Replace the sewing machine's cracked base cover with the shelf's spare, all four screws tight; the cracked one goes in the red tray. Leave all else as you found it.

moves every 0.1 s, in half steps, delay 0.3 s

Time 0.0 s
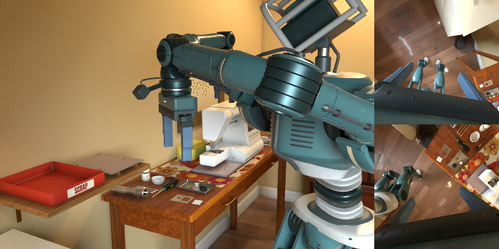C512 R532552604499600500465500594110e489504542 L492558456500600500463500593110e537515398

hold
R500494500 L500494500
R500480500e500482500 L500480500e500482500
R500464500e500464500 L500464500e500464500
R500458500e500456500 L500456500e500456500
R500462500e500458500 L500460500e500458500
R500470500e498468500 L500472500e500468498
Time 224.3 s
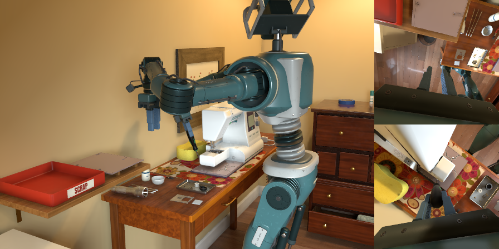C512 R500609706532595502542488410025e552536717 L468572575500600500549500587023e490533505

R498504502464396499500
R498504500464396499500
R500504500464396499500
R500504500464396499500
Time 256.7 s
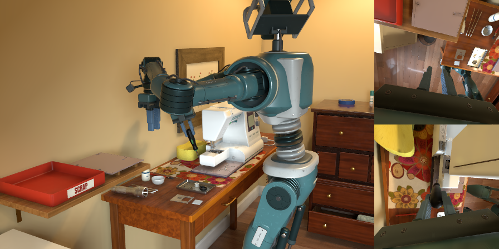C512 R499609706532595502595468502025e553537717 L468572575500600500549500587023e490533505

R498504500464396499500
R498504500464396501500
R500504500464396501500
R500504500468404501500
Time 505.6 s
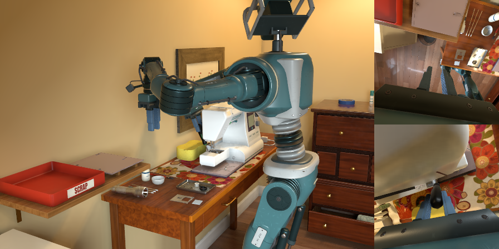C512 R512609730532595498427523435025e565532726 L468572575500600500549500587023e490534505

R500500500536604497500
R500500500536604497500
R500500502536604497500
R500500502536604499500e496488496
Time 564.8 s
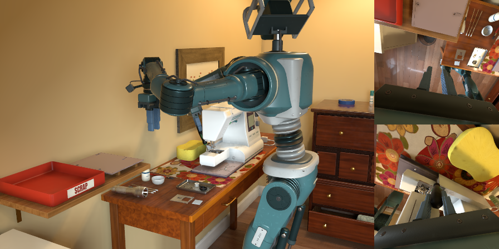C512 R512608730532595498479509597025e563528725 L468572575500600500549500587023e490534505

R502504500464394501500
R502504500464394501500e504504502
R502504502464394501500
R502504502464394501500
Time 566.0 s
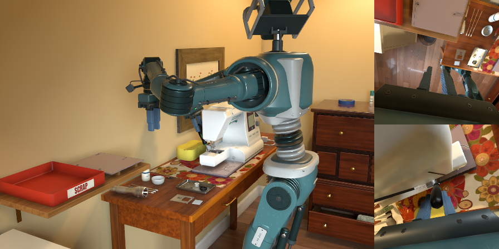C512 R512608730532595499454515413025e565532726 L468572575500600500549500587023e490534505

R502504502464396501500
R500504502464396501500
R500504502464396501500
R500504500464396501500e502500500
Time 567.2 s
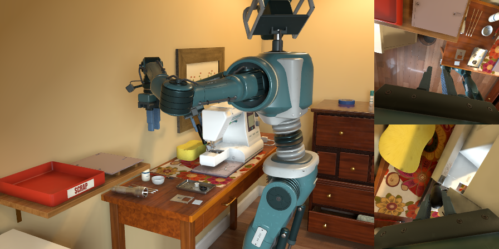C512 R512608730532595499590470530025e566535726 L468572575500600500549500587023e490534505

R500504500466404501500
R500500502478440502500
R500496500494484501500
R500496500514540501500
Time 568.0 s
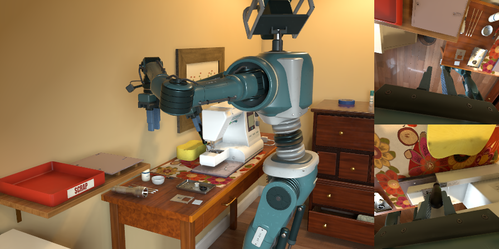C512 R512608730532595499545486588025e566535726 L468572575500600500549500587023e490534505

R502500500536604499500e498490500
R502498500536604499500
R500498500536604499500
R500500500536604497500
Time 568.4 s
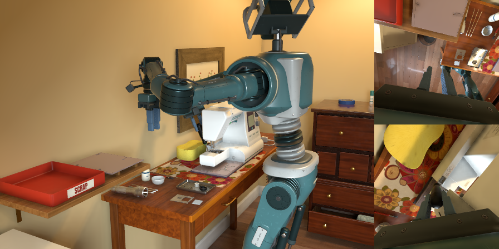C512 R512608730532595498594469515025e566534726 L468572575500600500549500587023e490534505

R500500500536604497500
R500498500536604499500
R500498500536604499500
R502500500536604499500e496490500
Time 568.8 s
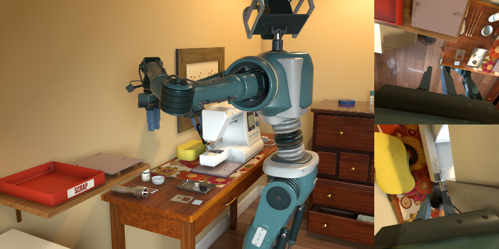C512 R512608730532595498579472446025e566534726 L468572575500600500549500587023e490534505

R500500500536604497500
R500498500536604497500
R500498500536602499500
R500500500536602499500
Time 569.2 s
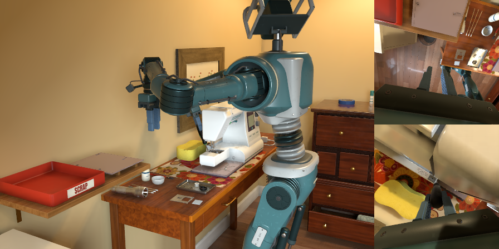C512 R512608730532595498505496400025e566532726 L468572575500600500549500587023e490534505

R500500500536604497500
R500500500538604497500
R500500500538604497500e496488496 Le500500498
R500500500536604497500
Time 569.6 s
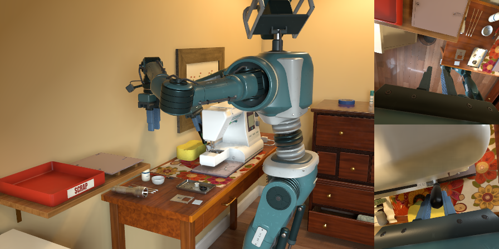C512 R512608730531595498434520427025e566531726 L468572575500600500549500587023e490534505

R500500500536604497500
R500500500536604497500
R502498500536604497500
R500498500538604499500
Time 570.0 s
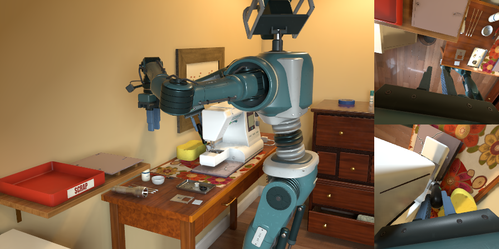C512 R512608730532595498405532502025e565530726 L468572575500600500549500587023e490534505

R500500502538604499500e496486496
R500500502536602497500
R500500502534596497500
R502504500522560498500
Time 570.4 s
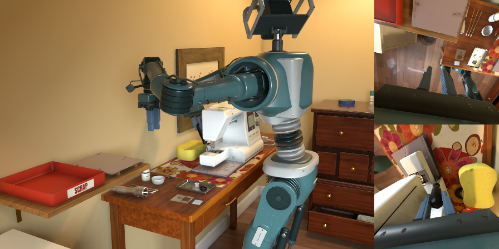C512 R512608730531595498438522575025e564528725 L468572575500600500549500587023e490534505

R504506500508522499500
hold
R502504502
hold
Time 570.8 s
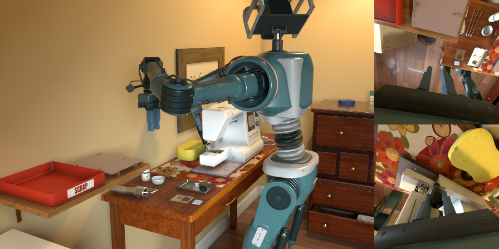C512 R512608730531595498479509597025e564527725 L468572575500600500549500587023e490534505

hold
R500504500486454499500
R500504500470412501500
R500504500464396501500
R500504500464394501500
R502504500464394501500
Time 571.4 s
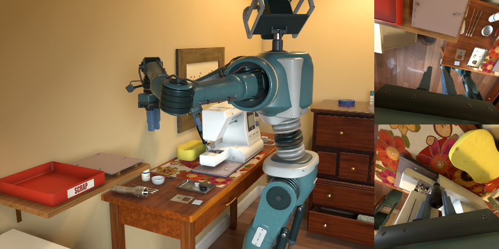C512 R512608730532595498467513594025e563528725 L468572575500600500549500587023e490534505

R502504500464394503500
R502504500464394503500
R502504502464396501500
R502504502464396501500e504504502
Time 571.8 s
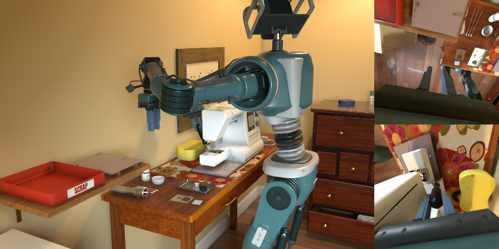C512 R512608730532595499409531528025e564530725 L468572575500600500549500587023e490534505

R502504502462394501500
R502504502464394501500
R502504500464396501500
R502504500464396501500
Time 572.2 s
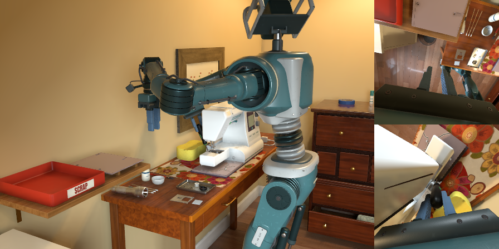C512 R512608730532595499414529458025e565531726 L468572575500600500549500587023e490534505

R502504502462396501500
R502504502462394501500
R502504500464394501500e504502502
R500504500464396501500
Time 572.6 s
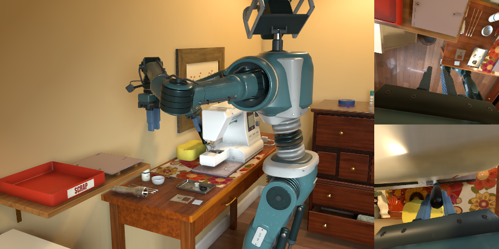C512 R512608730532595499481505402025e565533726 L468572575500600500549500587023e490534505

R500504502464396501500
R500504502464396501500
R502504502464396501500
R500504500464394501500
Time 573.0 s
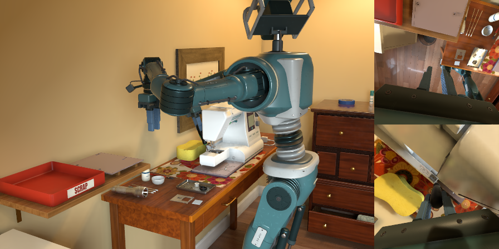C512 R512608730532595499547483414025e565533726 L468572575500600500549500587023e490534505

R500504500464394501500e502500500
R500504500464396501500
R500504502464396501500
R500504502464396501500
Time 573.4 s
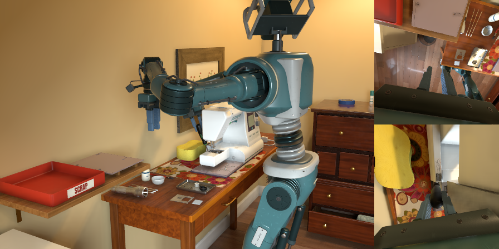C512 R512608730532595499594468489025e566535726 L468572575500600500549500587023e490534505

R500504500464396503500
R500504500464396503500
R500504500466402503500
R500500500478438502500
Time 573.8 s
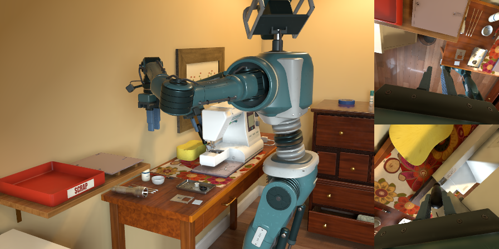C512 R512608730532595499572477566025e566536726 L468572575500600500549500587023e490534505

R500496500494484501500
R500496500514540501500
R500496502528584499500e498488500
R500498502534600499500
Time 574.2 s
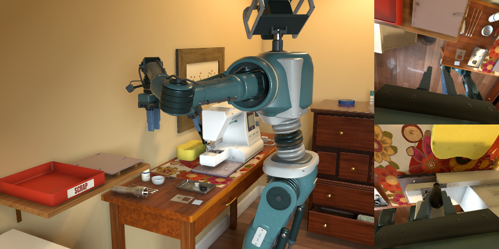C512 R512608730532595499525493597025e566536726 L468572575500600500549500587023e490534505

R500498500536604497500
R500500500536604497500
R500498500536604499500
R502498500536604499500
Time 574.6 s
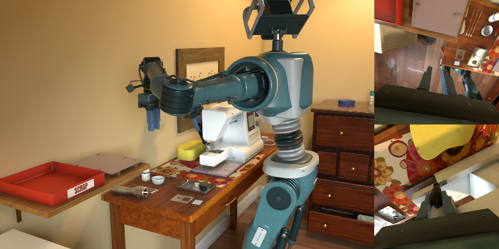C512 R512608730531595498568479570025e566535726 L468572575500600500549500587023e490534505

R502500500536604499500
R500500500536604499500
R500498500536604499500e498492500
R500498500536604497500
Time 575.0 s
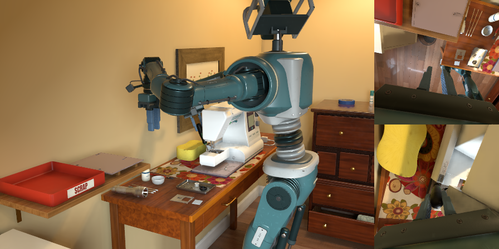C512 R512608730531595498594469484025e566534727 L468572575500600500549500587023e490534505

R500500500536602497500
R500500500536602499500
R502500500536604499500
R502500500536604499500e498490500
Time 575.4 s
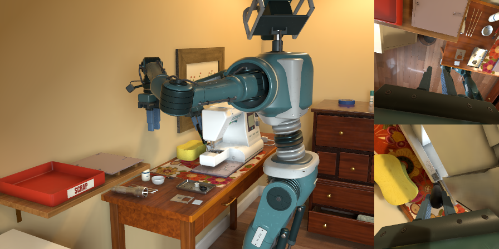C512 R512608730532595498552481417025e566533726 L468572575500600500549500587023e490534505

R500500500536604497500
R500498500536604497500
R500500500536604497500
R500500500538604499500
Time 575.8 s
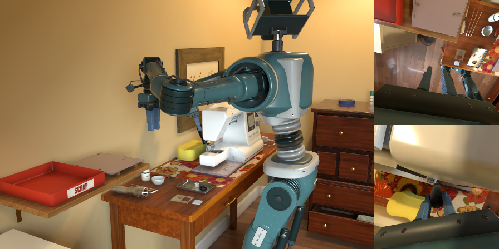C512 R512608730531595498477506403025e566532726 L468572575500600500549500587023e490533505

R500500500538604497500e496488496 Le498500500
R500500500536604497500
R500498500536604497500
R500498500536602497500
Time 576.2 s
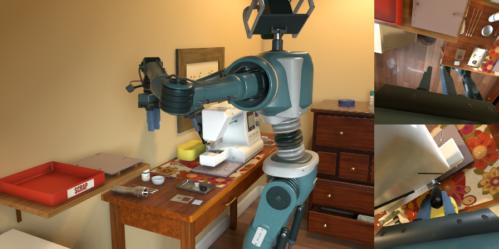C512 R512608730531595499416527452025e565530726 L468572575500600500549500587023e490533505

R500500500536602497500
R500500502538604499500
R500500502538604499500
R500498502536604497500e495486494
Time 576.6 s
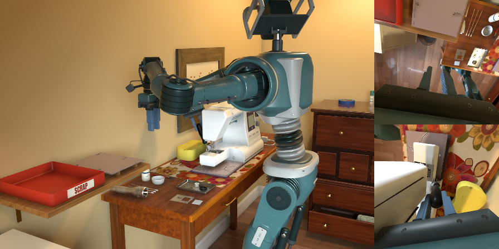C512 R512608730532595498410531532025e564529725 L468572575500600500549500587023e490533505

R500500502534596497500
R502504500522560498500
R504506500
hold
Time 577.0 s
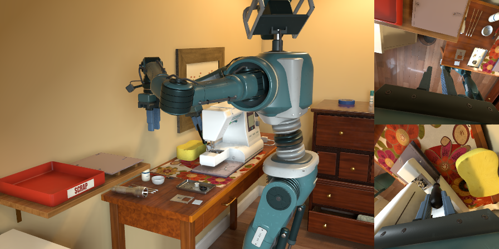C512 R512608730531595498462515591025e564527725 L468572575500600500549500587023e490534505

R502504502
hold
hold
R500504500486456499500
R500504500472414501500
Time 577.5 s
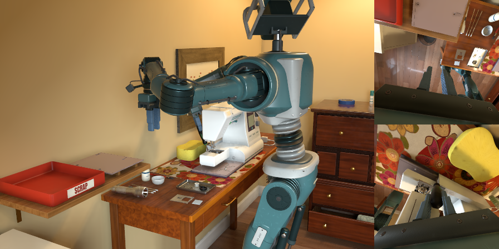C512 R512608730532595498479509597025e564527725 L468572575500600500549500587023e490534505

R500504500466396501500
R500504500464394501500
R502504500464394501500
R502504500464394501500
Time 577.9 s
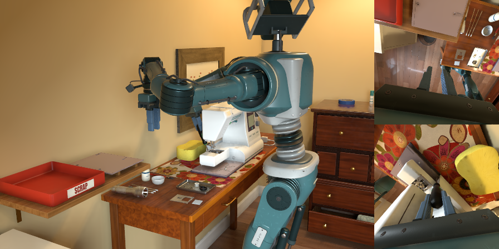C512 R512608730532595499435523572025e564529725 L468572575500600500549500587023e490534505

R502504502462394501500
R502504502462394501500
R502504500464394503500e506502503
R502504500464396503500
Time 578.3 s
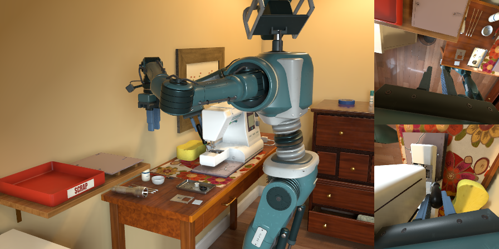C512 R512608730532595499406532508025e564530725 L468572575500600500549500587023e490534505

R502504502464396501500
R500504502464394501500
R502504502462394501500
R502504502464396501500
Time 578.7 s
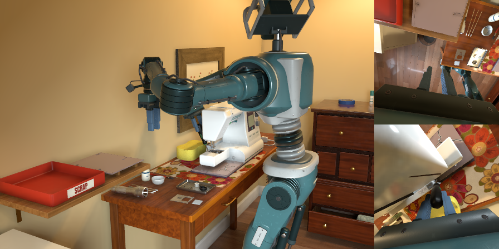C512 R512608730532595499437520425025e565531726 L468572575500600500549500587023e490534505

R502504500464396501500
R500504500464394501500
R500504502464394501500e500500500
R502504502462396501500
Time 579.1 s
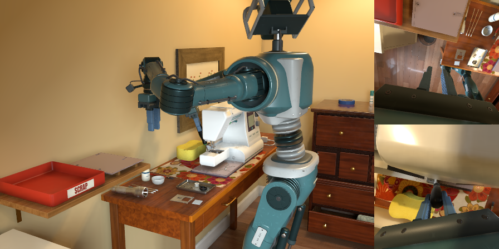C512 R512608730532595499510495401025e565533726 L468572575500600500549500587023e490534505

R500504502464396501500
R500504500464396501500
R500504500464396503500
R500504500464396503500
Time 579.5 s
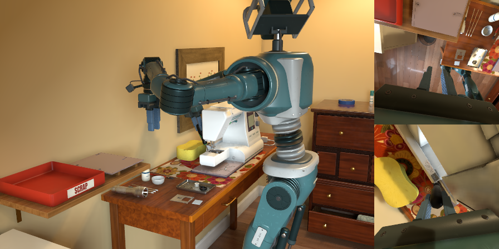C512 R512608730532595498570475433025e565533726 L468572575500600500549500587023e490533505

R500504500464396501500
R500504500464396501500
R500504500464396501500
R500504500462396503500
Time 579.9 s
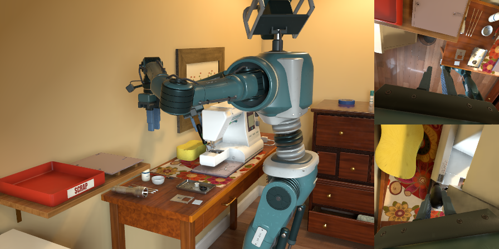C512 R512608730532595499594468510025e566535726 L468572575500600500549500587023e490533505

R500504500462396503500e504500502
R500504500466402503500
R500500500480438502500
R500496500496486500500
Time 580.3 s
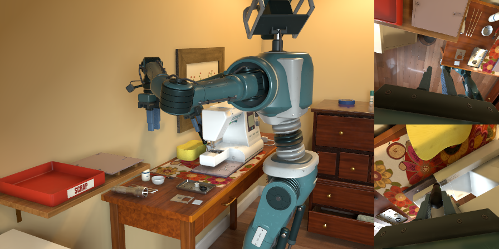C512 R512608730532595499557482580025e566536726 L468572575500600500549500587023e490533505

R500496502514540501500
R500496502528582499500
R500498500534600499500
R500498500536604497500
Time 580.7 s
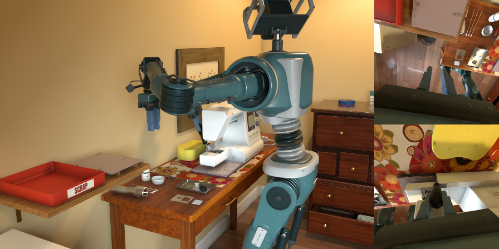C512 R512608730532595499537489592025e567535726 L468572575500600500549500587023e490533505

R500500500536604497500e498492498
R500500500536604499500
R500498500536604499500
R502498500536604499500
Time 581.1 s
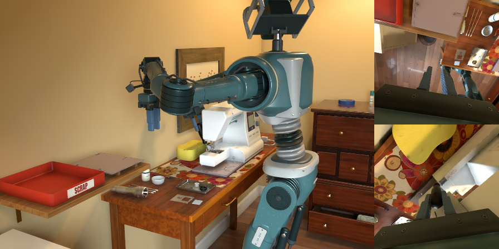C512 R512608730532595498585472545025e567535726 L468572575500600500549500587023e490533505

R502500500536604499500
R500500500536604499500e496490498
R500500500536604497500
R500498500536604499500
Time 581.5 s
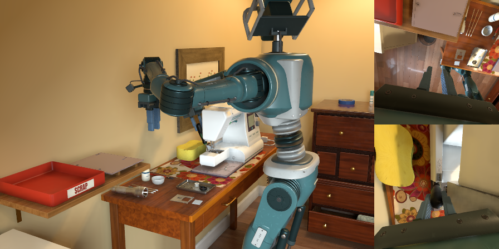C512 R512608730531595499585471455025e566534727 L468572575500600500549500587023e490534505

R502500500536604499500
R500498500536604499500
R500498500536604497500
R500500500536602497500
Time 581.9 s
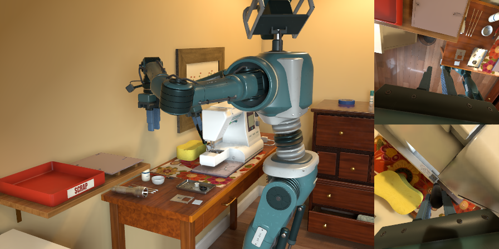C512 R512608730531595499525490404025e566532726 L468572575500600500549500587023e490533505

R500500500536602499500e498490498 Le500502500
R500500500536604499500
R500500500536604497500
R500498500536604497500
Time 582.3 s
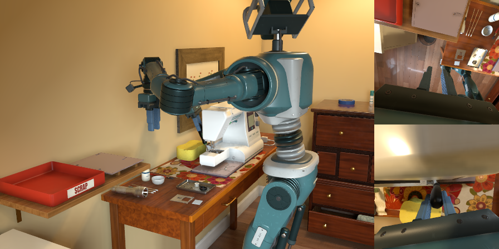C512 R512608730531595498450515415025e566531726 L468572575500600500549500587023e490534505

R500498500536604499500
R500500500536604499500
R500500500536604497500e493486495
R500500500536604497500
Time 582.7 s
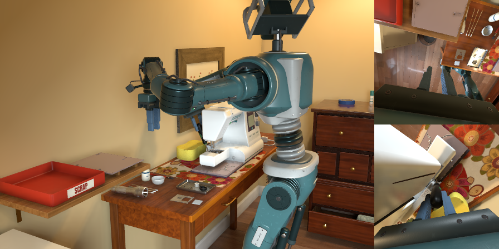C512 R512608730531595498409530471025e565531726 L468572575500600500549500587023e490534505

R500500500536604497500
R500500500536604497500
R500498502536604497500
R500500502534596499500
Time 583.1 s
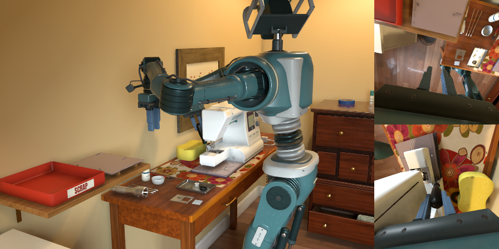C512 R512608730532595498424526560025e564528725 L468572575500600500549500587023e490533505

R502504500522560498500
R502506500
hold
R502504502502500500500
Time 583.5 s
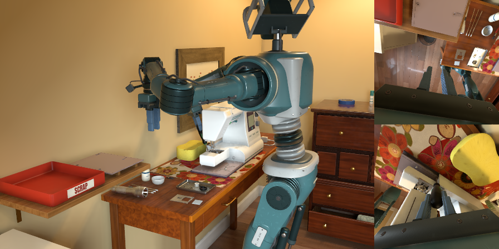C512 R512608730531595498475510596025e564527725 L468572575500600500549500587023e490533505

hold
hold
R500504502486456499500
R500504500470412501500
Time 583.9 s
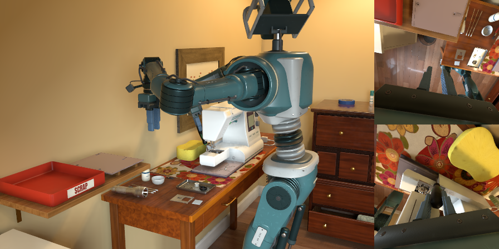C512 R512608730532595498479509597025e563527725 L468572575500600500549500587023e490533505

R500504500464396501500
R502504500464394503500
R502504500464394503500
R502504500464394501500
